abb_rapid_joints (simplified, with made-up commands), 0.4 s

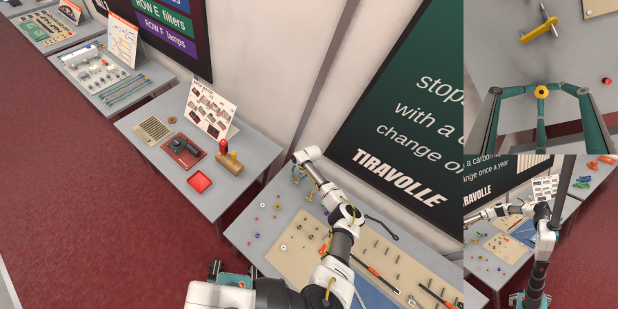R joints 62 33 -76 60 70 -77 -73, 677 -318 16, 0 0 -100, -18 98 0, 26, tips 0 -18 199, 18 10 199, -17 10 199. Torso joints 477. Base. Camera 50 1 1179, 55 8 -83, 13 -99 0
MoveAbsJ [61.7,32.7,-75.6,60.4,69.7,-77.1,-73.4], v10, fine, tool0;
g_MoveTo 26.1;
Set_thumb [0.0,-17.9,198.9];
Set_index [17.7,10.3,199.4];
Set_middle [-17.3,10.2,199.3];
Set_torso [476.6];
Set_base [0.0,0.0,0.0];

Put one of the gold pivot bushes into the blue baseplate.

MoveAbsJ [65.1,36.1,-76.0,66.9,71.7,-81.1,-70.6], v150, fine, tool0;
g_MoveTo 11.6;
Set_thumb [0.0,-7.9,196.4];
Set_index [3.3,1.4,194.1];
Set_middle [-2.9,1.5,194.0];
Set_base [0.0,0.2,0.0];
